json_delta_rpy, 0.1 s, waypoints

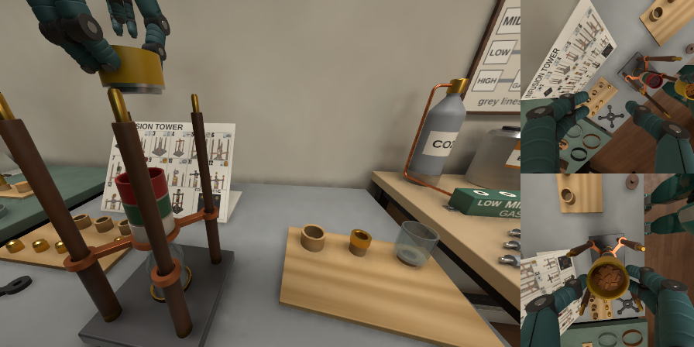R 391 171 1112, 0 -2 -100, -100 7 0, 48, tips 0 -33 145, 12 33 146, -12 32 147. L 549 297 1201, 0 1 -100, -81 -59 -1, 51, tips 0 35 146, 12 -34 147, -12 -33 147. Base. Head 7 23. Camera 200 12 1073, 91 11 -39, 12 -99 0

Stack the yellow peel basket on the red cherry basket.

{"right": {"position": {"x": 7.5, "y": 21.1, "z": -40.0}, "rotation": {"roll": 0.6, "pitch": -0.4, "yaw": 1.5}, "grip": 0.26, "thumb": {"thumb_x": 0.0, "thumb_y": 11.1, "thumb_z": -2.6}, "index": {"index_x": 0.0, "index_y": -9.9, "index_z": -1.9}, "middle": {"middle_x": 0.0, "middle_y": -8.9, "middle_z": -1.8}}, "left": {"position": {"x": 0.2, "y": -0.5, "z": 0.1}, "rotation": {"roll": -0.3, "pitch": 0.1, "yaw": 0.0}, "thumb": {"thumb_x": 0.0, "thumb_y": 0.1, "thumb_z": 0.0}, "index": {"index_x": 0.0, "index_y": 0.5, "index_z": 0.0}, "middle": {"middle_x": 0.0, "middle_y": -0.1, "middle_z": 0.0}}, "base": {"forward": 0.1, "left": 0.0, "turn_left": 0.0}, "head": {"pan": -0.7, "tilt": 0.0}}
